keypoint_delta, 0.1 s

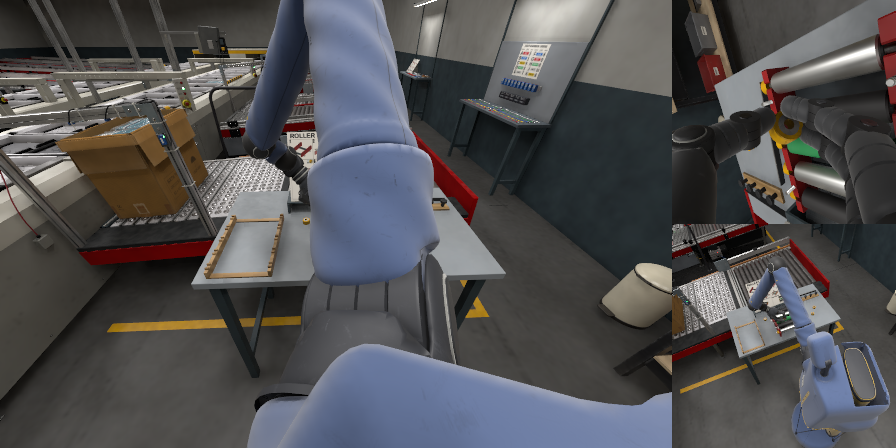R 18 484 674, 67 71 -22, -66 70 27, 13, tips 0 -20 176, 15 6 174, -15 26 179. Base. Head -74 37. Camera 653, 0 60 80, 100 0 0

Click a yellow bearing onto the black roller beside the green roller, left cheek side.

R441521501488513503509492507t500510497i500503501m500482494 B500500500 E500500
